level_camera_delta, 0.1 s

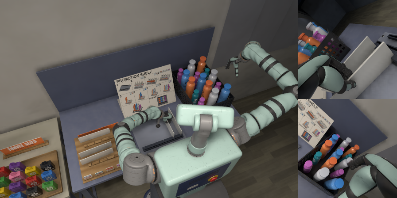R 476 912 914, 2 97 -25, -28 24 93, 81, tips 13 -10 103, 18 89 104, 3 90 105. L 118 1284 803, 5 100 6, -93 7 -37, 0, tips 13 -32 104, 20 -44 105, 5 -45 105. Base. Camera 1348, -1 79 62, 100 1 0

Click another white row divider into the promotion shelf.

R500500500t500500500 L500502500500500500500t501488496i498506498m501503499 B500500500
